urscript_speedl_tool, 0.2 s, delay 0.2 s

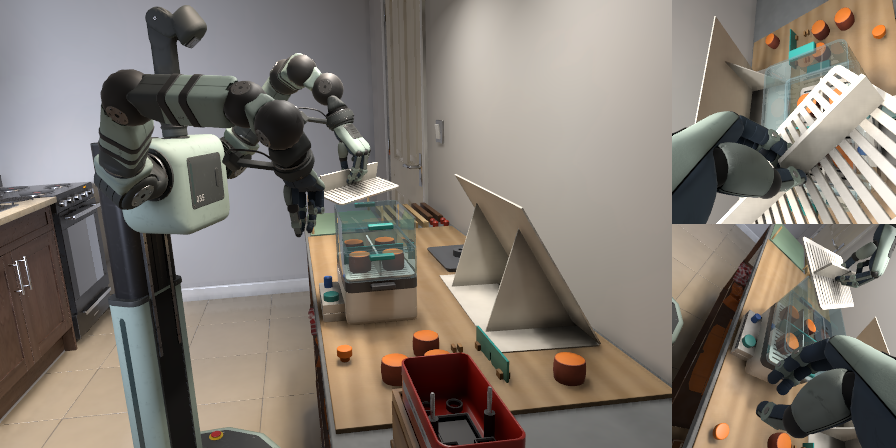R -69 202 835, -3 100 0, 32 1 95, 17, tips 13 25 104, 20 54 105, 5 54 105, -8 33 55. L 20 165 1139, -16 96 22, -75 -26 61, 0, tips 12 -34 105, 20 -45 106, 5 -46 105, -8 -36 47. Base. Camera 462, -1 23 97, 100 6 0

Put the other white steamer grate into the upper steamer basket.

speedl(in_tool([0.000, 0.000, 0.000, 0.00, 0.00, 0.00]), a=5) # right
rq_move(202) # right
set_thumb([0.000, 0.000, 0.000]) # right
set_index([0.000, 0.000, 0.000]) # right
set_middle([0.000, 0.000, 0.000]) # right
set_ring([0.000, 0.000, 0.000]) # right
speedl(in_tool([0.000, 0.000, 0.000, 0.00, 0.00, 0.00]), a=5) # left
rq_move(255) # left
set_thumb([0.000, 0.000, 0.000]) # left
set_index([0.000, 0.000, 0.000]) # left
set_middle([0.000, 0.000, 0.000]) # left
set_ring([0.000, 0.000, 0.000]) # left
set_base([0.031, -0.231, 0.44])
